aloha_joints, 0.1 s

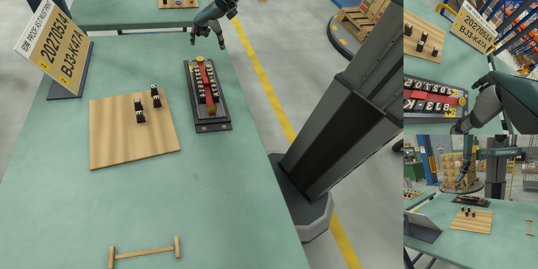R joints 56 60 111 -22 -6, 346 -400 127, -12 5 -99, 63 -77 -11, 64, tips 15 -7 124, 15 101 125, 7 44 74. Torso joints 930. Base. Camera 717 200 555, -32 -51 -80, -88 48 4
[0.973, 1.045, 1.944, -0.380, -0.112, 0.67, 0.015, -0.007, 0.124, 0.015, 0.101, 0.125, 0.007, 0.044, 0.074, 0.930, 0.000, 0.000, 0.000]

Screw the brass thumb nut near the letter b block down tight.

[0.930, 0.953, 1.994, -0.237, -0.330, 0.75, 0.016, -0.012, 0.122, 0.016, 0.106, 0.123, 0.007, 0.044, 0.075, 0.930, 0.000, 0.000, 0.000]
